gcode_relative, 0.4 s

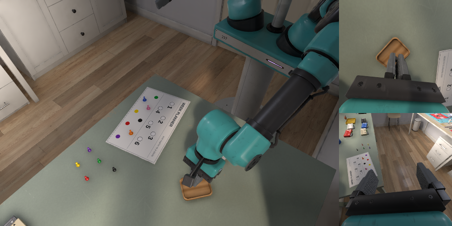R 501 -287 297, 93 -13 -34, -6 -98 20, 94. L 820 260 63, 35 1 -94, 5 -100 1, 6. Camera 1040 419 710, -40 -47 -79, -73 68 -4

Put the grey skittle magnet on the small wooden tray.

T2 G91 G1 X1.5 Y4.2 Z-6.3 A-0.1 B0.1 C1.1 S6.9
